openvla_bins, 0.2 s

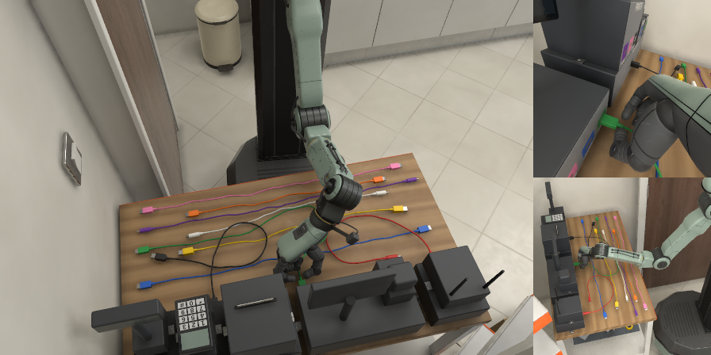R 84 258 1131, 10 83 55, -98 18 -10, 8, tips 22 37 128, 24 76 130, 8 52 89, -13 48 80. Base. Camera 1108, -2 -55 -84

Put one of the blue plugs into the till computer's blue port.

129 113 125 128 127 127 19 128 128 128 127 128 128 128 128 128 128 128 128 128 128 128
